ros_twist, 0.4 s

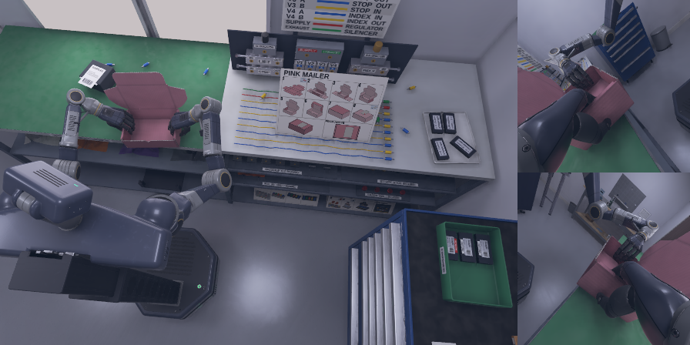R 527 -114 881, -5 26 -96, -17 95 27, 3, tips 18 42 120, 22 61 124, 4 60 124, -13 60 120, -27 62 109. L 526 123 879, -5 -26 -96, 16 95 -27, 2, tips 20 -45 120, 21 -64 125, 4 -61 124, -12 -59 120, -27 -62 108. Base. Camera -148 -537 2140, 38 4 -92, 8 -100 -1

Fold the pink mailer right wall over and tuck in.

right_twist: {linear: {x: 0.003, y: -0.007, z: -0.003}, angular: {x: 0.01, y: 0.00, z: 0.00}}
right_gripper: {position: 0.000}
right_thumb: {thumb_x: 0.000, thumb_y: 0.000, thumb_z: 0.000}
right_index: {index_x: 0.000, index_y: 0.000, index_z: 0.000}
right_middle: {middle_x: 0.000, middle_y: 0.000, middle_z: 0.000}
right_ring: {ring_x: 0.000, ring_y: 0.000, ring_z: 0.000}
right_little: {little_x: 0.000, little_y: 0.000, little_z: 0.000}
left_twist: {linear: {x: 0.003, y: -0.006, z: -0.001}, angular: {x: 0.01, y: 0.00, z: 0.00}}
left_gripper: {position: 0.000}
left_thumb: {thumb_x: -0.002, thumb_y: -0.002, thumb_z: -0.003}
left_index: {index_x: 0.000, index_y: 0.000, index_z: 0.000}
left_middle: {middle_x: 0.000, middle_y: 0.000, middle_z: 0.000}
left_ring: {ring_x: 0.000, ring_y: 0.000, ring_z: 0.000}
left_little: {little_x: 0.000, little_y: 0.000, little_z: 0.000}
cmd_vel: {linear: {x: 0.135, y: -0.198}, angular: {z: 0.232}}
